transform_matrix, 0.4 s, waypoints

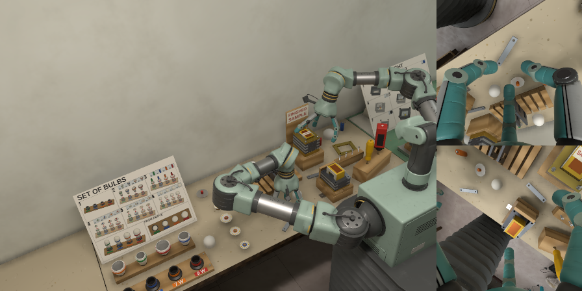R 548 -59 273, 0 33 -95, 0 -95 -33, 142, tips 0 -112 126, 62 35 146, -61 35 146. L 388 199 151, 0 0 -100, 0 100 0, 38, tips 0 27 147, 23 -14 147, -23 -13 147. Base. Camera -520 794 1344, 72 -28 -63, -44 -89 -12
right matrix: 1.000 -0.004 -0.003 0.548 -0.003 -0.945 0.326 -0.059 -0.004 -0.326 -0.945 0.273; gripper: 0.142; thumb: 0.000 -0.112 0.126; index: 0.062 0.035 0.146; middle: -0.061 0.035 0.146
left matrix: -1.000 0.002 -0.002 0.388 0.002 1.000 -0.005 0.199 0.002 -0.005 -1.000 0.151; gripper: 0.038; thumb: 0.000 0.027 0.147; index: 0.023 -0.014 0.147; middle: -0.023 -0.013 0.147
base: 0.000 0.000 0.000

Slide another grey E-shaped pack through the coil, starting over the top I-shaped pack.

right matrix: 1.000 -0.007 0.006 0.623 -0.009 -0.877 0.481 0.082 0.002 -0.481 -0.877 0.150; thumb: 0.000 -0.112 0.127
left matrix: -1.000 0.002 -0.002 0.388 0.002 1.000 0.001 0.202 0.002 0.001 -1.000 0.149; index: 0.023 -0.013 0.147; middle: -0.023 -0.014 0.147
